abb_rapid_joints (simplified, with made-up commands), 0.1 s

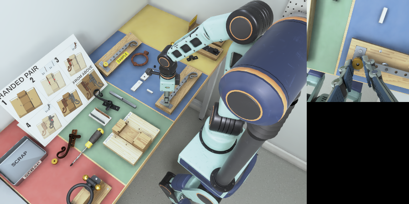R joints 63 10 60 140 -15 37 -29, 321 -27 64, -1 0 -100, 62 -78 -1, 22. Torso joints 363. Base. Camera -82 506 1045, 37 -41 -83, -74 -67 -1
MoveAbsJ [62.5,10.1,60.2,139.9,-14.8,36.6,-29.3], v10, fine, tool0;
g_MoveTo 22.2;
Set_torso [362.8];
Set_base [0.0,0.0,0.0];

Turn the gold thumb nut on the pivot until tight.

MoveAbsJ [55.9,8.3,53.2,140.0,-11.8,35.9,-3.6], v300, fine, tool0;
g_MoveTo 0.4;
